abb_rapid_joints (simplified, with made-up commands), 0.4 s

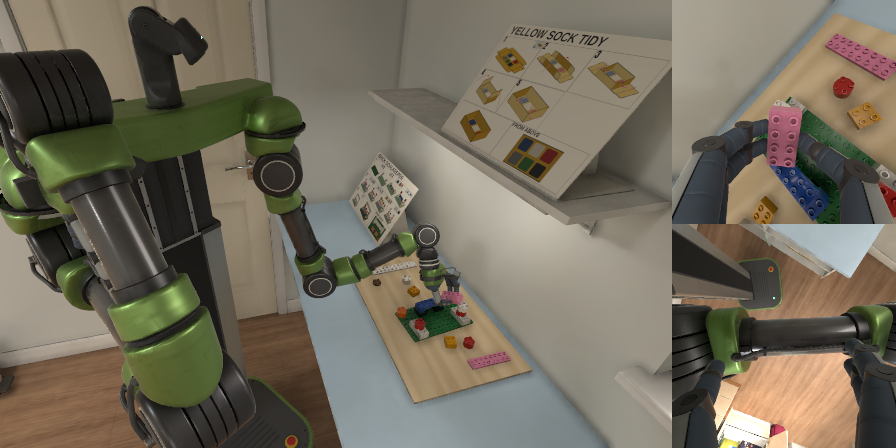R joints 3 79 131 2 110 -2, 248 -232 1394, 0 0 -100, 100 0 0, 126, tips 0 -75 146, 12 74 147, -12 74 147. L joints 48 10 109 30 -110 48, 463 569 896, 41 44 -80, 15 -89 -42, 25, tips 0 20 144, 12 -22 147, -12 -22 146. Torso joints 595. Base. Camera 726 -324 1699, -54 65 -54, 76 65 2
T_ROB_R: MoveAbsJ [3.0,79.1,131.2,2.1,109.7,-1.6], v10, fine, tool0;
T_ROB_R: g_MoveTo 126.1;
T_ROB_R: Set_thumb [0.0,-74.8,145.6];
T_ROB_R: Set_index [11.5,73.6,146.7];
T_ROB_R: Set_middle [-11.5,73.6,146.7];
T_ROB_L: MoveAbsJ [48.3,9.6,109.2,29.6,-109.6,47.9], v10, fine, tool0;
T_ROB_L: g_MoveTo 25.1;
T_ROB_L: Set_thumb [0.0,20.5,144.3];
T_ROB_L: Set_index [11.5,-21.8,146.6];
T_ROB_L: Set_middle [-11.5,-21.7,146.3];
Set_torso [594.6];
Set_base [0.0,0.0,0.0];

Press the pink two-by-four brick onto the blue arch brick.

T_ROB_L: MoveAbsJ [53.3,14.9,103.4,42.6,-110.0,92.4], v150, fine, tool0;
T_ROB_L: g_MoveTo 10.1;
T_ROB_L: Set_thumb [0.0,-5.6,132.3];
T_ROB_L: Set_index [11.5,1.3,137.6];
T_ROB_L: Set_middle [-11.5,0.3,137.4];
